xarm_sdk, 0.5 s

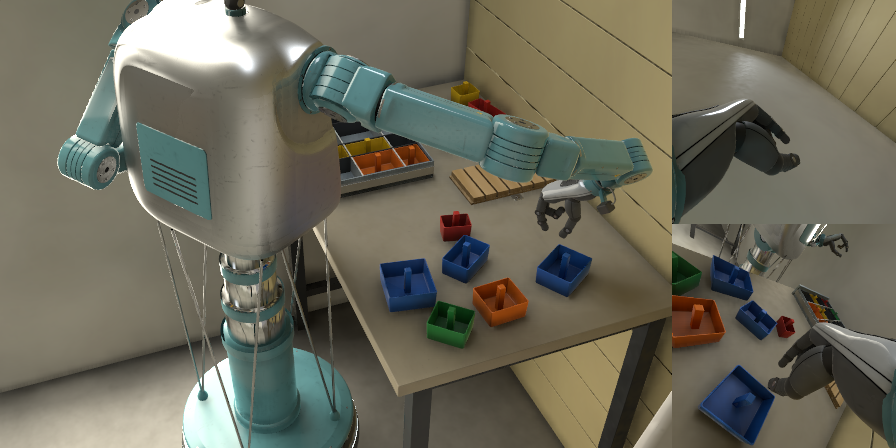R 318 -559 113, 0 1 -100, 0 100 1, 11, tips 15 28 124, 15 66 125, 7 44 74. L 305 269 291, 99 -1 -10, -10 0 -99, 11, tips 15 -29 124, 15 -65 125, 6 -44 74. Base. Camera -900 -946 1107, 62 48 -62, 59 -81 -3
right.set_servo_cartesian([317.9, -558.6, 113.1, 179.5, 0.2, 179.9])
right.set_gripper_position(100)
right.move_thumb(14.8, 28.4, 124.4)
right.move_index(15.1, 65.7, 125.1)
right.move_middle(6.7, 43.5, 74.5)
left.set_servo_cartesian([305.0, 269.0, 290.8, -96.0, -0.3, -90.5])
left.set_gripper_position(95)
left.move_thumb(14.8, -28.7, 124.4)
left.move_index(15.1, -65.3, 125.4)
left.move_middle(5.9, -43.6, 73.8)
base.move(0.0, 0.0, 0.0)

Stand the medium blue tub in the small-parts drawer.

right.set_servo_cartesian([311.5, -593.6, 84.8, 180.1, 0.3, 175.9])
right.set_gripper_position(101)
right.move_thumb(14.9, 28.6, 124.4)
right.move_index(14.9, 65.5, 125.0)
right.move_middle(6.6, 43.6, 74.1)
left.set_servo_cartesian([305.0, 268.9, 290.8, -96.0, -0.3, -90.5])
left.set_gripper_position(97)
left.move_thumb(15.1, -29.3, 124.4)
left.move_index(14.9, -64.9, 125.4)
left.move_middle(5.8, -43.7, 74.0)
base.move(-0.1, -0.1, 0.0)
